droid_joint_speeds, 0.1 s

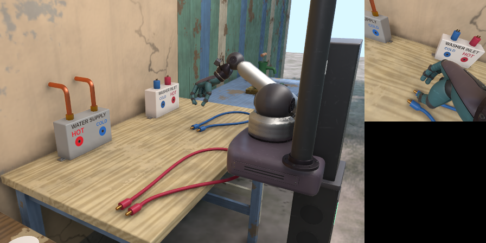R joints 95 111 119 102 -88 81 12, 451 -254 131, 5 41 -91, 100 -7 2, 27, tips 15 26 124, 24 68 125, 6 68 125, -10 40 66, -21 39 59. Torso joints 679. Base. Camera -169 921 521, 49 -81 -34, -86 -52 0

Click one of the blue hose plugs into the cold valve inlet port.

[-0.06, 0.01, -0.03, -0.25, -0.14, -0.04, -0.31, 0.72, 0.000, 0.000, 0.000, 0.000, 0.000, 0.000, 0.000, 0.000, 0.000, 0.000, 0.000, 0.000, 0.000, 0.000, 0.000, 0.004, 0.000, 0.000, 0.00]
